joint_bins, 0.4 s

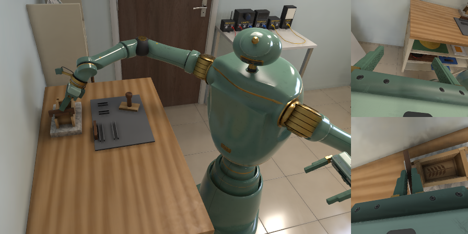R joints 120 62 -113 73 -114 62 28, 669 -516 989, 58 -14 -80, -44 -88 -16, 11. L joints -45 30 97 140 -81 92 -62, 254 410 1062, 76 -44 -48, -51 -86 -2, 110. Torso joints 247. Base. Camera 978 507 1728, -55 -57 -62, -75 66 6

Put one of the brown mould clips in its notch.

125 130 129 130 128 124 131 1 128 128 128 128 128 128 128 255 128 128 128 128
